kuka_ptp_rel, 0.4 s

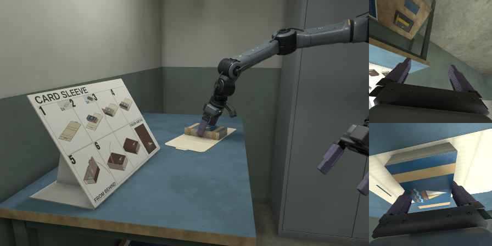R joints 82 44 -109 55 -56 -11 153, 634 -522 28, 25 -30 -92, 76 65 0, 94. L joints 15 15 -31 108 3 -79 30, 577 122 88, 64 0 -77, 0 100 0, 94. Torso joints 457. Base. Camera 1091 523 359, -31 -91 -26, -95 32 0

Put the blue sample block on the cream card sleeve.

R: PTP_REL {A1 0.32, A2 2.75, A3 0.34, A4 8.05, A5 -0.01, A6 -3.00, A7 -0.05}
R: GRIP(75.0)
